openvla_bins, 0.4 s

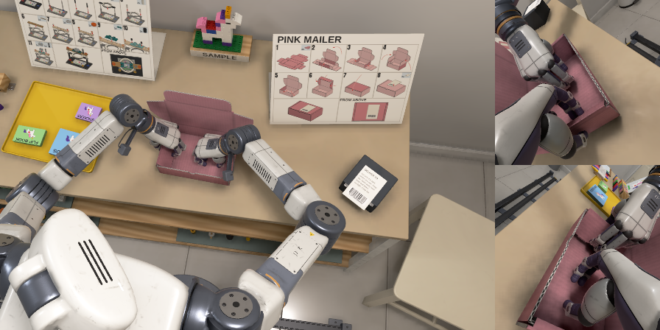R -113 -7 1407, 2 35 94, -97 -21 10, 31, tips 17 20 124, 23 65 124, 6 67 124, -10 43 56, -22 42 51. L -244 -44 1401, -11 33 94, -98 -21 -5, 25, tips 14 -29 122, 23 -68 124, 6 -71 126, -10 -40 62, -21 -40 56. Base. Camera 1330, 0 -35 -94

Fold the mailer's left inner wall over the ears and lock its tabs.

128 128 128 128 128 128 42 128 127 128 128 128 128 128 128 128 128 128 128 129 128 129 125 127 129 130 122 131 22 128 129 129 129 129 127 128 129 128 128 128 126 128 128 127 128 128 128
